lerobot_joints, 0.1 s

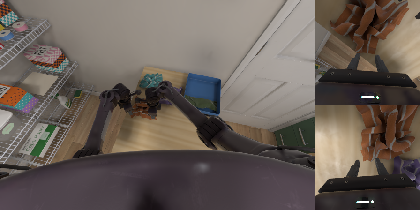R joints 32 -1 -40 56 -66 -70 16, 471 9 818, 0 0 -100, 99 -11 0, 48. L joints 14 2 -5 73 -42 -85 -22, 500 165 820, 0 0 -100, -93 -37 0, 48. Torso joints 861. Base. Camera 122 -2 1554, 49 -2 -87, -4 -100 0
{"right_j1.pos": 31.6, "right_j2.pos": -1.0, "right_j3.pos": -39.7, "right_j4.pos": 55.5, "right_j5.pos": -65.8, "right_j6.pos": -69.5, "right_j7.pos": 16.1, "right_grip.pos": 44, "left_j1.pos": 13.8, "left_j2.pos": 2.3, "left_j3.pos": -4.6, "left_j4.pos": 72.8, "left_j5.pos": -42.3, "left_j6.pos": -84.8, "left_j7.pos": -22.2, "left_grip.pos": 43, "t1.pos": 860.7, "forward.pos": 0.0, "left.pos": 0.0, "turn_left.pos": 0.0}

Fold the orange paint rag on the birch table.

{"right_j1.pos": 32.8, "right_j2.pos": -0.7, "right_j3.pos": -41.2, "right_j4.pos": 54.8, "right_j5.pos": -66.8, "right_j6.pos": -67.9, "right_j7.pos": 12.5, "right_grip.pos": 44, "left_j1.pos": 14.2, "left_j2.pos": 2.5, "left_j3.pos": -5.2, "left_j4.pos": 72.1, "left_j5.pos": -43.2, "left_j6.pos": -84.3, "left_j7.pos": -23.4, "left_grip.pos": 43, "t1.pos": 860.7, "forward.pos": 0.0, "left.pos": 0.0, "turn_left.pos": 0.0}
